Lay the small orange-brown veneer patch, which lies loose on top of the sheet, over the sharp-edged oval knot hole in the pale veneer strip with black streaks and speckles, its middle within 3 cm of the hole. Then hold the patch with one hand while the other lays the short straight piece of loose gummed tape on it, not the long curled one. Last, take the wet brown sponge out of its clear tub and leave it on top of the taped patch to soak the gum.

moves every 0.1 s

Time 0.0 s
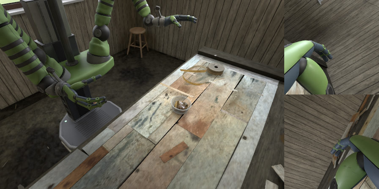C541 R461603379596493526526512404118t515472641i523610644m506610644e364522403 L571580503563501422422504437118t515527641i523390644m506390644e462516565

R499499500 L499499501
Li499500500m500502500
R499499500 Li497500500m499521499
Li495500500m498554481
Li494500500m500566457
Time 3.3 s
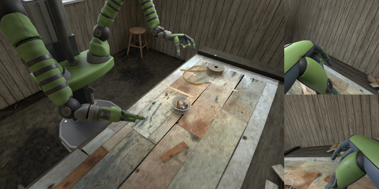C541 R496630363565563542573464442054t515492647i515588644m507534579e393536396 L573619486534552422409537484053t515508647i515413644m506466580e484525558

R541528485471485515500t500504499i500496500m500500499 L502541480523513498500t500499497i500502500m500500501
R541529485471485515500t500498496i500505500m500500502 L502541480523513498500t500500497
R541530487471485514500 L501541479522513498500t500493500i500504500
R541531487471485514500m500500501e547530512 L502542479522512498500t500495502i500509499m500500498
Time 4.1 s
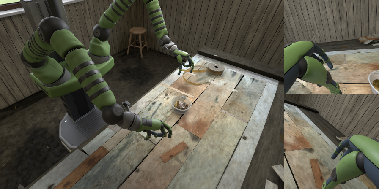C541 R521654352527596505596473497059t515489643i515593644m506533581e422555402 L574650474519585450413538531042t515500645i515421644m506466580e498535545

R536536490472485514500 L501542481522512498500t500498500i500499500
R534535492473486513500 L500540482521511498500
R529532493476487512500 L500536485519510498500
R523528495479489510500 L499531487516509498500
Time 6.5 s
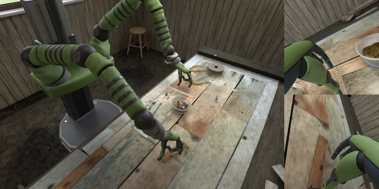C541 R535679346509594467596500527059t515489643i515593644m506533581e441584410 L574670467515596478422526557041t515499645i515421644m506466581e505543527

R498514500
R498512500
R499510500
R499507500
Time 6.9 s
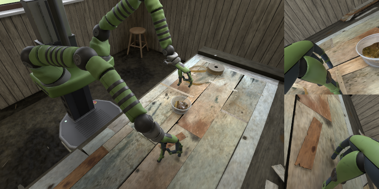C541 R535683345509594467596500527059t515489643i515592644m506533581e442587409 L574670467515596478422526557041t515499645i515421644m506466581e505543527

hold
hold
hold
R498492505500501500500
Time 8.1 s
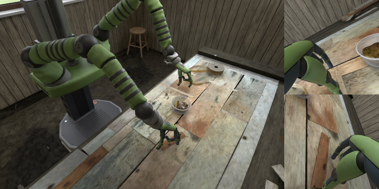C541 R535682361509594467597500525059t515489643i515593644m506533581e442577418 L574670467515596478422526557041t515499645i515421644m506466581e505543527

R498507501
hold
hold
hold
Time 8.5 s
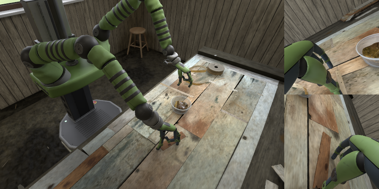C541 R535683361509594467597499525059t515489643i515592644m506533581e443578418 L574669467515596478422526557041t515499645i515421644m506466581e505543527

R499499502
R499498504
R500498508
R501498511
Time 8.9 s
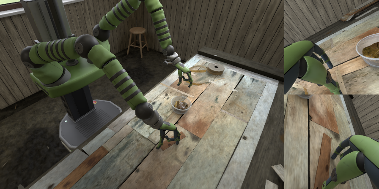C541 R535683363509594467597500525059t515489643i515593644m506533581e443577418 L574670467515596478422526557041t515499645i515421644m506466581e505543527

R505498513499499500500
R510498514500497500500
R513498521500493500500
R512499528500490500500
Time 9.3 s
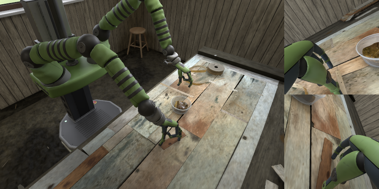C541 R538683367510594467596500528059t515489643i515593644m506533581e444578421 L574670467515596478422526557041t515499645i515421644m506466581e505543527

R501499535500490499500
R489499539500490499500
R478499540500492500500
R472499540500494500500e484468494
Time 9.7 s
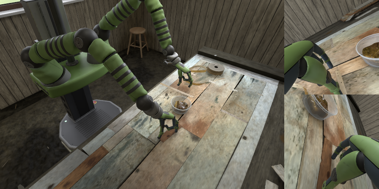C541 R536683381514594468592499539059t515489643i515593644m506533581e442572422 L574669467515596478422526557041t515499645i515421644m506466581e505543527

R470499541500495500500
R469499541
R472499543501497501500
R474500544501497501500
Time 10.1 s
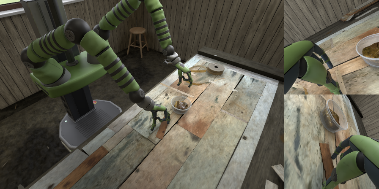C541 R527683394515594469590499543059t515489643i515593644m506533581e436561420 L574669467515596478422526557041t515499645i515421644m506466581e505543528

R479500546
R483500548
R489499549
R494499549 L499499499t500502499i500496500
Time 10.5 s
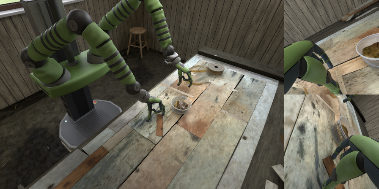C541 R523683408516594470590499544059t515489643i515593644m506533581e436556431 L574670467515596478422526557041t515499645i515421644m506466581e505543528

R499500549 L501502498501500503500
R504500549 L505506496501501507500
R509500549 L509513495501501512500t500504499i500498500
R514499548e506505538 L512518494501501515500
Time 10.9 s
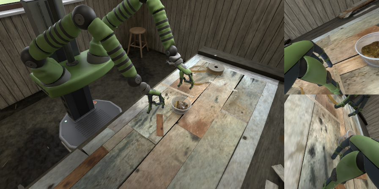C541 R524683424515594470590499544059t515489643i515593644m506533581e438555445 L575672466509597478421520558044t516500645i515417644m506466581e508546529

R517499547e506508534 L513521494501501517500
R520499546e506510529 L512521496501501518500
R522499545e506511523 L510518498501501515500
R523499543e507512518 L508514500501500512500
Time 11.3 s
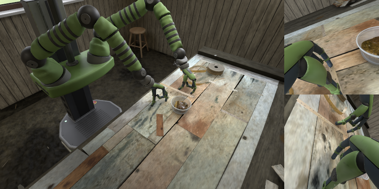C541 R531683440515594470590500544059t515489643i515593644m506533581e440557455 L578680464489597480420503559046t516502644i515416644m506466581e518560542

R522499537e507513513 L504511500500500507500
R519499531e506512508 L501510500
R515499523e505510504 L499508500
R510499516e504508501 L499505500
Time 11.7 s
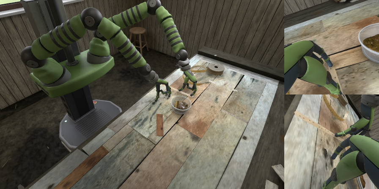C541 R538683451515594470590500544059t515489643i515593644m506533581e442561459 L579683464483597481420498559046t516502644i515416644m506466581e522567547

R505499509e503505500
Re502503499
hold
Li499498501
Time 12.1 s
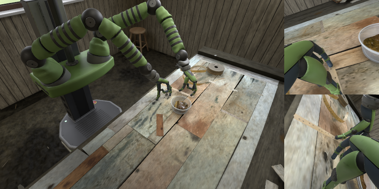C541 R539683453515594470590500544059t515489643i515593644m506533581e442562459 L579683464483597480420499559046t516502644i516417643m506466581e522568547

hold
hold
R495490493500496500500
R491483485500493500500 Li499497501
R488477475500490500500
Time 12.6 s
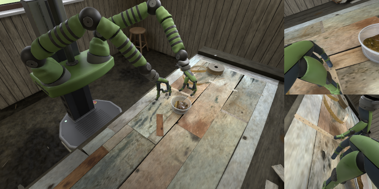C541 R538681451516594470588500547059t515489643i515593644m506533581e441560455 L579683464484597480420499559046t516502644i515417644m506466581e522568547

R486478469500489500500
R486479465500488500500 Li499496500
R487482464500488500500
R490485463500489499500
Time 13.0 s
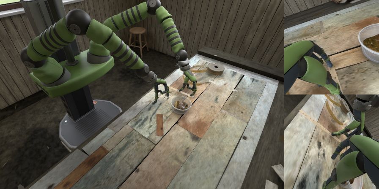C541 R534674440520594473580500559059t515489643i515593644m506533581e436556430 L579683464484597480420499559046t516502644i515416644m506466581e522568547

R491486464500489499500e473526401 Li499496500
R491489462500489499500e471535408
R491491456501488500500e468544412 Li500495501
R491494449501486500500e466553418
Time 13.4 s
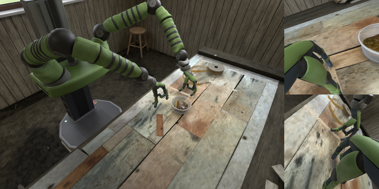C541 R532671429524594474573500568059t515489643i515593644m506533581e427564400 L579683464484597480420499560046t516502644i515416643m506466581e522568548

R491497442501483500500
R492501437501482500500
R494506434501481500500
R496511433501481499500 Li499495500
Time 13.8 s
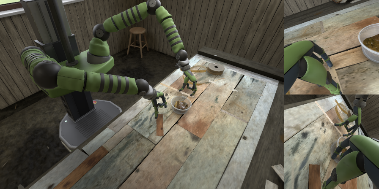C541 R530672407528594481557500582059t515489643i515593644m506533581e415585377 L579683464484597480420499559046t516502644i515416644m506466581e522568548

R499517437500481499500
R501522443500482499500
R502522456500485499500
R502519469500489500500 Li499495501
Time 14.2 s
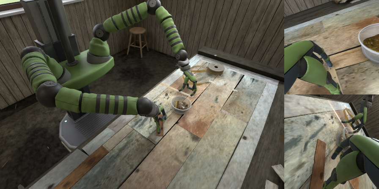C541 R530679389532594487540499592059t515489643i515593644m506533581e412605371 L579683464484597480420499559046t516502644i515416643m506466581e522568548

R501515482
R500512492
R499509497
R499506500
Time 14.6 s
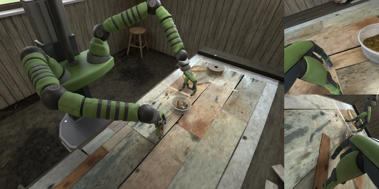C541 R531683386532594488537499593059t515489643i515593644m506533581e414611373 L579683464484597480420499559047t516502644i515415644m506466581e522568548

R500503500
Li500495501
Li500495500
R499501500
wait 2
R498499501499500500500 Li500496501
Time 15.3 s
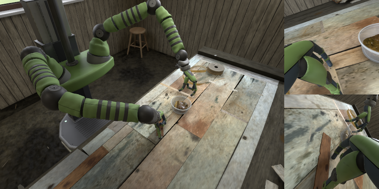C541 R531684386532594489537499593059t515489643i515593644m506533581e414611373 L579683464484597480420499559047t516502644i515415644m506466581e522568548

R496498502
R494498504
R492498507
R492499511500502500500 Li499496500
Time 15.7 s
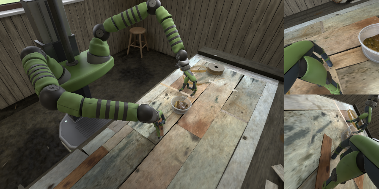C541 R529683387532594488537499593059t515489643i515593644m506533581e413610372 L579683464484597480420499559047t516502644i516415644m506466581e522568548

R493499517500505500500
R494499526500509500500 Li499497500
R494499536500513500500
R495499545500516500500e504466505
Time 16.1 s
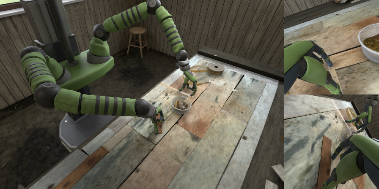C541 R528683394531594485545500589059t515489643i515592644m506533581e411604370 L579683464484597480420499559047t516502644i515415644m506466581e522568548

R497499549500517500500
R500499552500517500500
R502500551500517500500
R503500548500516500500
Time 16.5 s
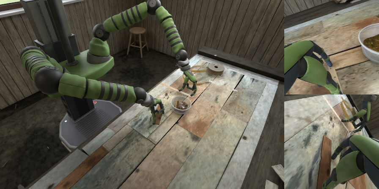C541 R527683410527594479561500579059t515489643i515592644m506533581e417588377 L579683464484597480420499559047t516502644i515415644m506466581e522568548

R504500544500515500500
R505500542501514500500 Li500498501
R506500540500513500500
R508500539500512500500i501501500
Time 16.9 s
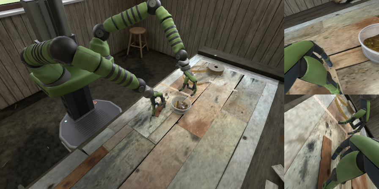C541 R529683424524594476573499568059t515489642i514591644m506533581e429568400 L579683464484597480420499559047t516502644i515415644m506466581e522568548

R511499541500512500500
R514499543500513500500
R516499546499512500500t501501501i501502500
R517499546499511500500
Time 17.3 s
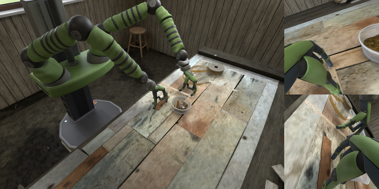C541 R533683438520594473582499557059t515489643i515592644m506533581e438560430 L579683464484597480420499559047t516502644i515415644m506466581e522568548

R516499543499509500500
R515499536500507500500 Li499498500
R511500527500505499500i500499500
R508499519500503499500
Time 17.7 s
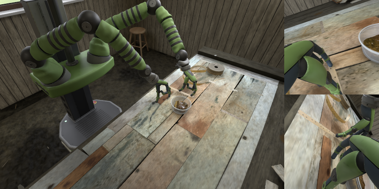C541 R538683450517594471587500550059t515490643i516593644m506533581e442561448 L579683464484597480420499559047t516502644i515415644m506466581e522568547

R504500511i499499500
hold
Rt501500500
hold
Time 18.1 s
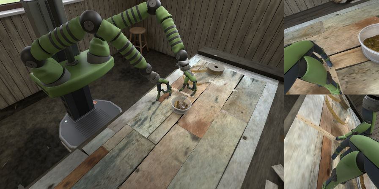C541 R540683453517594471587499549059t515489643i515592644m506533581e443562452 L579683464484597480420499559047t516502644i515415644m506466581e522568547

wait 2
R498495500502503502500t500500499i500501500 Lt500496500i500504500
R498490499505506504500t500499499 L498502500501500502500t499493502i500507500m500500499
R495484497509509506500 L498502500502500502500t500483503i501518498m500500496
R492480495512511507500t500499500 Lt500471503i501530493
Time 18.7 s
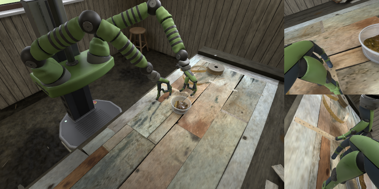C541 R539682453513595473589500545059t515489643i515593644m506533581e442561447 L580683464483596480420498559040t515497646i515419644m506466580e522568548

R487480493514513508500 L497502500502500502500t501464501i502532490m500500496
R483482492514514509500 Lt500463499i502524492m500500496
R480487492515514510500 L499503500501500502500t500475498i501511498m500500496
R478490491515514510500 Lt499485498i500504502
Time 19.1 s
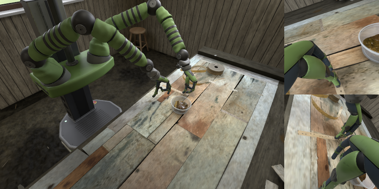C541 R534676451500599488595504530060t515488643i515593644m506533581e438558435 L579683464480596482420495559000t518469648i517451636m506464575e522569548

R477494490515514510500 L500502500501500501500t498493499i499499503m501501500
R477497490515514510500 L499502500502500501500t498504500i499493504m500501502
R478503491515514509500 L499502500502500501500t497514500i498487505m500503506
R479507491514513509500 L499502500502500502500t497511499i499492504m500503506
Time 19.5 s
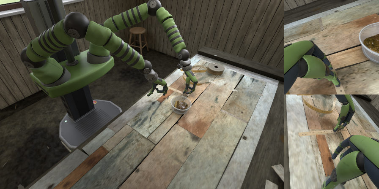C541 R526675449488599507598510516060t515488643i515593644m506533581e435557423 L579683464479596483420493559002t517472647i516443642m506465576e523570548

R484510493512511508500 Lt497510499i500496502
R490510495509508506500 L498502500501500502500t498500499i500501500
R495510498 L498502500501500502500t498494500i500504499
R498510499 L498502500502500502500t499481500i501515495m500500499
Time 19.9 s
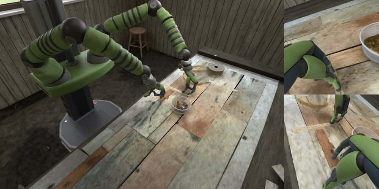C541 R522678448482597519598517507060t515488643i515593644m506533581e434560417 L580683464477596484420491559008t516477647i516442643m506467579e523571548

R499508500 L498501500502500502500t501469498i503525489m501500496
R499506500500501500500 Lt501464495i503526487
R499504499 Li502519491m500500496
L498501500t500474496i501517493m500500496
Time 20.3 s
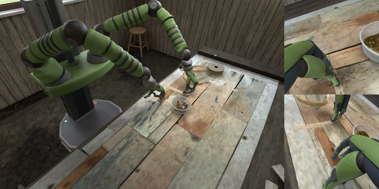C541 R522681448482596520598517506060t515488643i515592644m506533581e435562417 L579683464475596486420488559000t516468647i516452639m506465576e523571547

Lt500478497i502514495m500500496
Lt501477497i503515494m500500496
Ri500502500 Lt500472496i502519491m500500496
Lt501469495i503522489
Lt501467494i504524488m501500496
Lt501467494
hold
Ri500503500 Lt501466493m500500496
hold
R498501500i500503501
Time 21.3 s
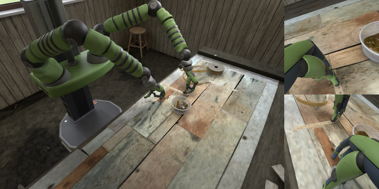C541 R522681448483596520598516506060t515488643i515592643m506533581e435562417 L579683464475596486420488559000t516467647i515452640m507464572e523571547

Ri499503501 Li505525488
Lm500500496
Lt502465493i505525487
Li505526486
Ri500504500 L498497500m500500496
L496490501500498500500
L492478502500496500500t501464493
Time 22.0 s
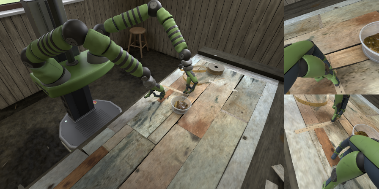C541 R522680448483596520599516506060t515488643i515592644m506533581e435562417 L579683465475596486420488559000t517467646i515452641m506464568e523570547

L487465503500494499500t500472496i503521490m501499498e484467501
Ri500504499 L481455503500493499500t500480498i503515494m501499497e477456500
L474452503500492500500t499485498i501511496e471449496
Ri499504499 L467453500500492500500i499512495m500500498e466445490
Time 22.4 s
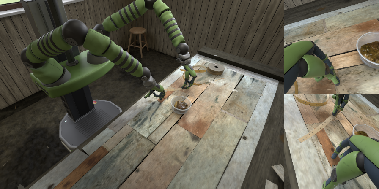C541 R522681448483596520598516506060t515488643i515593643m506533581e435562417 L574670465477596484416488552000t517466646i518451642m507464566e516557547

L460457497500491500500m500500499
L455464494500491500500i501513495
L453471491500492500500
Ri500503501 L454478489500492500500
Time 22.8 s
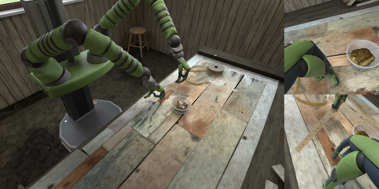C541 R522681448483596520598516506060t515488643i515594643m506533581e435562417 L563659464479596482411489545000t516466646i516451643m507463567e503539540

L457485488501493500500
L462490488501494500500t500484499
L471495490501496501500
L480497493500497500500
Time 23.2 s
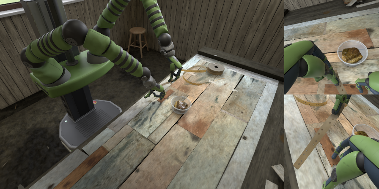C541 R522680448483596520599516506060t515488643i515594644m506533581e435562417 L548654460480596480408488537000t516466646i516451643m507464567e490529529

L489498496500498500500
Ri501502500
hold
hold
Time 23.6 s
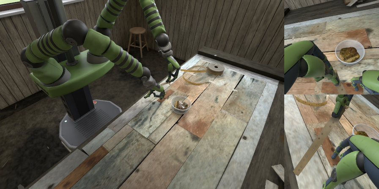C541 R522681448483596520599516505060t515488643i515594644m506533581e435562417 L546654459480596480407488536000t516466646i516451643m507464567e487527526

hold
hold
L503504499
Ri500502500 L508511497500499500500
L516522495500498499500
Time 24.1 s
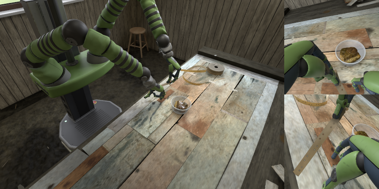C541 R522681448483596520599516505060t515488643i515594644m506533581e435562417 L547656458480596480407488535000t516466646i516451643m507464567e488528525

L521532493500497499500
L523539493500497499500
L523544493499497499500e518532456
L521544494499497499500e515534454
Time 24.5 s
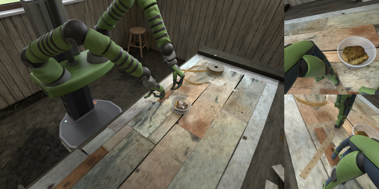C541 R522681448483596520599516505060t515488643i515594644m506533581e435562417 L555669456481596479406489532000t516466646i516451643m507464567e494536514

L517541494499497498500t500483498i502515494e511533456
L512532496t500485498i501514494e507527465
L508524498500498499500e505521475
Ri499502500 L503517499e502515481
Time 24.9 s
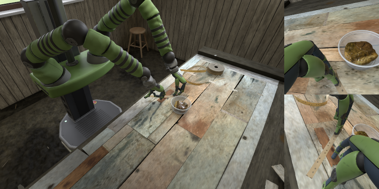C541 R522681448483596520599516505060t515488643i515594644m506533581e435562417 L560680455483596478405490530000t515466646i515451643m507464567e498546502

L499513500i502513495e500510485
L496509501t500490499i502509496m500501502e499507488
L496505501t500498500i501502499m500501504e499504492
L497503501t499507501i500494501m500502512e500503496
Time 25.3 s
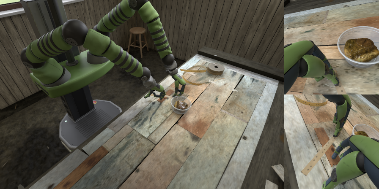C541 R522681448483596520599516506060t515488643i515594644m506533581e435562417 L559683455483596478405490530000t516466646i515450643m506465569e497548498

L498502500t499508500i500493501m500502511e501502498
Ri500501501 L499501500t498509500i500493501e502502499
Lt498507500m500500506e501502499
Lt497505500i499495502m500500503
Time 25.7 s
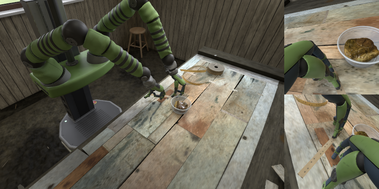C541 R522680448483596520599516506060t515488643i515593644m506533581e435562417 L559683455483596478405490530003t516475647i516446643m506467578e497548498

Lt497507500i499492502m500500503
Li499491502
Ri501501500 L499501500500500499500t497506500i499489502
L500501500t498506500i500487502
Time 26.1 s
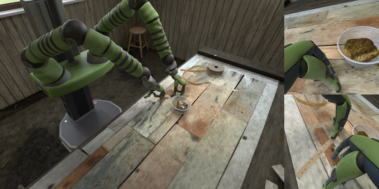C541 R522680448483597520599516506060t515488643i515593644m506533581e435562417 L559683455484596478405491530010t515480647i515442643m506468579e497548497

L500501500500500498500t498506499i500486502
Lt498507499i499485502
L499501500500500498500t499505500i499485502
Lt500504500i499485502
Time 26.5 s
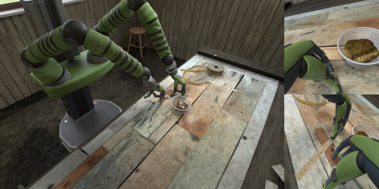C541 R522681448483596520599516505060t515488643i515594644m506533581e435562417 L559683454486596477405493530020t515485647i515432643m506468579e495549495

L500502500500500499500t500504500i500486501
Ri500501499 L500502501499499499500t499504500i499487501m501498502
L500502501499499499500t499505500i499487501
L499502501500500498500t499505499i499488501
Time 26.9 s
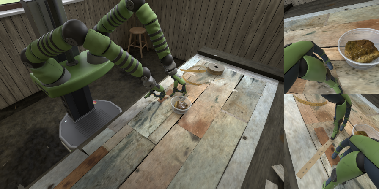C541 R522681448483596520599516505060t515488643i515594643m506533581e435562417 L560683454488596476405495529028t516489647i515423643m506467580e494549492

L499502500t498507499i499488501m500499501
L500503500500500499500i500490501
Ri500500501 L500503500500500499500t499507499i500490500
Lt499505499
